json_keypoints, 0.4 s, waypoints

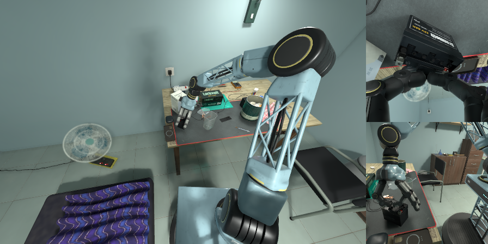R 667 240 847, -5 37 -93, -100 0 6, 1, tips 0 -14 158, 30 109 169, 0 10 161, -30 108 169. Base. Head 2 48. Camera 19 205 1497, 67 2 -74, 3 -100 0
{"arm": {"points": [673.6, 195.5, 958.7, 678.0, 240.2, 846.9, 656.7, 240.3, 848.1], "thumb": [0.0, -14.3, 158.0], "index": [30.3, 108.6, 169.3], "middle": [0.0, 10.3, 160.6], "ring": [-30.3, 107.9, 169.4]}, "base": [0.0, 0.0, 0.000], "head": [0.034, 0.839]}

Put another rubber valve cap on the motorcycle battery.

{"arm": {"points": [672.3, 233.1, 978.7, 675.8, 239.9, 858.5, 655.8, 239.9, 859.6], "thumb": [0.0, -11.7, 156.8], "index": [30.3, 107.7, 169.1], "middle": [0.0, 7.1, 158.9], "ring": [-30.3, 106.9, 169.4]}, "base": [-0.1, 0.0, 0.000], "head": [0.035, 0.839]}
